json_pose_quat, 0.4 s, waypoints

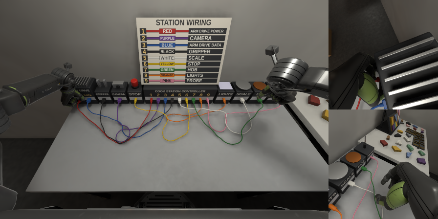R 475 -419 1026, 34 3 -94, 9 -100 0, 15, tips 15 25 124, 15 68 126, 6 43 74, -10 40 66, -21 39 60. L 596 478 860, 26 -27 -93, 13 -94 31, 0, tips 15 -36 105, 19 -57 107, 6 -45 63, -10 -43 56, -22 -42 51. Base. Head 0 51. Camera 96 0 1414, 62 0 -78, 0 -100 0
{"right": {"position": [0.475, -0.419, 1.026], "rotation": [0.009, -0.984, -0.042, -0.175], "gripper": 0.015, "thumb": [0.015, 0.025, 0.124], "index": [0.015, 0.068, 0.126], "middle": [0.006, 0.043, 0.074], "ring": [-0.010, 0.040, 0.066], "little": [-0.021, 0.039, 0.060]}, "left": {"position": [0.596, 0.478, 0.860], "rotation": [0.148, 0.978, 0.085, 0.122], "gripper": 0.000, "thumb": [0.015, -0.036, 0.105], "index": [0.019, -0.057, 0.107], "middle": [0.006, -0.045, 0.063], "ring": [-0.010, -0.043, 0.056], "little": [-0.022, -0.042, 0.051]}, "base": [0.000, 0.000, 0.000], "head": [0.002, 0.897]}

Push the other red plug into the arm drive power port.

{"right": {"position": [0.476, -0.418, 1.026], "rotation": [0.010, -0.984, -0.038, -0.175], "gripper": 0.016, "thumb": [0.016, 0.025, 0.124], "middle": [0.006, 0.043, 0.073], "ring": [-0.010, 0.041, 0.065], "little": [-0.021, 0.039, 0.059]}, "left": {"position": [0.606, 0.476, 0.861], "rotation": [0.148, 0.976, 0.100, 0.125], "thumb": [0.020, -0.050, 0.097], "index": [0.022, -0.042, 0.098], "middle": [0.006, -0.044, 0.062], "ring": [-0.010, -0.042, 0.056], "little": [-0.021, -0.042, 0.051]}}
